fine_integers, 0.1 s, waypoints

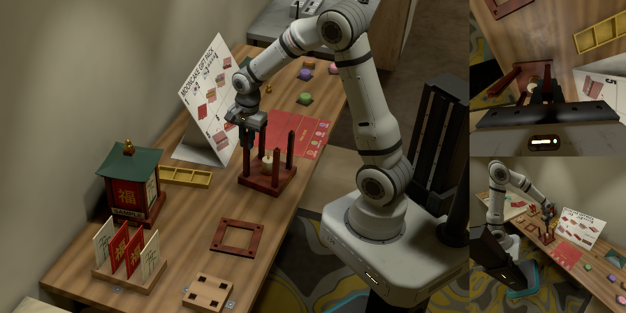R 186 -426 155, -1 1 -100, 44 -90 -1, 15. Base. Camera 1015 732 1242, -44 -65 -62, -83 56 1
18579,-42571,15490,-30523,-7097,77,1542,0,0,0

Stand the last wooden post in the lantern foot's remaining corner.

18580,-42565,13950,-30495,-7091,85,43,-7,2,2
